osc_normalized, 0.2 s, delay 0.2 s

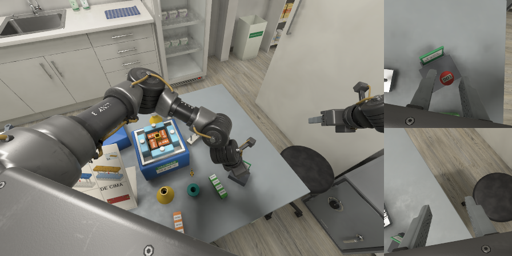R 647 -280 304, 54 20 -81, 35 -94 0, 50. L 469 -69 132, 30 -41 -86, -80 -60 0, 35. Base. Head 19 52. Camera 121 24 771, 58 20 -79, 32 -95 0

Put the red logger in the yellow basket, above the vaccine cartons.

[0.000, 0.000, 0.000, 0.000, 0.000, 0.000, 0.08, 0.009, -0.003, -0.040, 0.000, 0.000, 0.000, 0.42, 0.000, 0.000, 0.000, 0.000, 0.000]
